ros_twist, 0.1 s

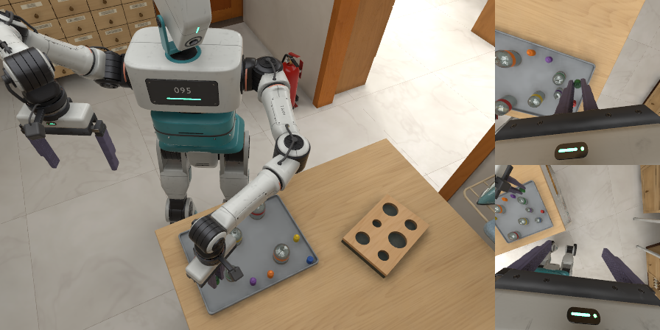R 439 -179 1230, 0 0 -100, 0 -100 0, 128. L 595 122 942, 1 1 -100, 82 -58 1, 18. Base. Camera 918 208 1871, -61 -2 -80, -4 100 1

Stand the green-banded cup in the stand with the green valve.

right_twist: {linear: {x: 0.000, y: 0.000, z: 0.000}, angular: {x: 0.00, y: 0.00, z: 0.00}}
right_gripper: {position: 0.128}
left_twist: {linear: {x: -0.121, y: 0.108, z: 0.004}, angular: {x: 0.00, y: 0.00, z: 0.00}}
left_gripper: {position: 0.000}
cmd_vel: {linear: {x: 0.000, y: 0.000}, angular: {z: 0.00}}
